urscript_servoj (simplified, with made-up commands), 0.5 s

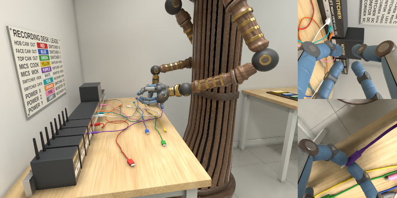R joints 9 -41 5 121 3 -80 -14, 210 -301 19, 0 0 -100, 100 1 0, 7, tips 0 -13 162, 127 -1 172, 0 14 162, -127 0 172. L joints -55 -36 5 107 -112 -21 -15, 435 -1 177, 85 -51 -15, 46 56 69, 30, tips 0 25 179, 25 0 179, 0 -25 179, -25 0 179. Torso joints 599. Base. Camera 764 1042 436, -33 -91 -25, -94 35 -3
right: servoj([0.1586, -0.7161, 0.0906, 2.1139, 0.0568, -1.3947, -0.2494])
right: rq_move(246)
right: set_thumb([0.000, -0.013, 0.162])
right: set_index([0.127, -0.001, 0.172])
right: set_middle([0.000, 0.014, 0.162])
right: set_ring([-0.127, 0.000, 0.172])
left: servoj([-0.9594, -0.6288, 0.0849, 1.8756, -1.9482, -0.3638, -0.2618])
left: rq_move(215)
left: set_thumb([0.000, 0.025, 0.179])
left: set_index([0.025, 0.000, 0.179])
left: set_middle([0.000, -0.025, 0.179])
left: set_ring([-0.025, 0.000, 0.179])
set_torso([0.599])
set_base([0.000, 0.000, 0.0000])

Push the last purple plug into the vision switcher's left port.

right: servoj([0.1587, -0.7284, 0.0934, 2.1772, 0.0610, -1.4472, -0.2470])
right: rq_move(255)
right: set_thumb([0.000, -0.011, 0.160])
right: set_index([0.129, 0.000, 0.171])
right: set_middle([0.000, 0.009, 0.159])
right: set_ring([-0.120, 0.000, 0.175])
left: rq_move(216)
